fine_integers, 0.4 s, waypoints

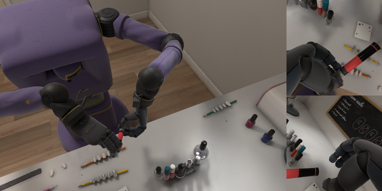R 700 93 947, 30 14 -94, 81 49 33, 35, tips 15 15 105, 26 66 106, 7 66 106. L 619 155 883, -17 -84 -51, -47 -39 79, 9, tips 16 -27 105, 26 -52 106, 7 -52 106. Camera 984 118 1474, -61 19 -77, 37 93 -6
69966,9331,94662,14416,25387,3993,3526,1545,1466,10511,2632,6552,10641,718,6552,10642,61900,15455,88344,20215,-6154,1085,914,1578,-2701,10516,2632,-5173,10648,718,-5177,10650

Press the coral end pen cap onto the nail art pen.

70442,8842,96516,14534,25327,3968,3433,1594,1446,10518,2632,6527,10636,718,6564,10647,62490,21097,87849,22119,-8321,915,0,1994,-5990,8826,2632,-2890,9350,718,-3863,10041
